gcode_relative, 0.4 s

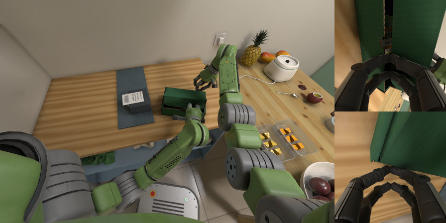R 698 -97 73, 9 31 -95, -37 89 26, 0, tips 18 -6 146, 18 6 146, -18 7 146, -18 -5 146. L 513 -62 90, 82 -2 -57, 57 -1 82, 0, tips 19 4 145, 18 -6 146, -18 -6 146, -18 4 146. Base. Head 8 56. Camera 103 9 662, 56 8 -83, 14 -99 0

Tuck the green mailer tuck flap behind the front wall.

T1 G91 G1 X-13.9 Y11.9 Z42.9 A1.8 B-5.9 C-0.6 S0.0
T1 M100 (index) 0.0 0.9 0.6
T2 G91 G1 X0.2 Y0.1 Z-1.7 A0.0 B0.0 C0.0 S0.2
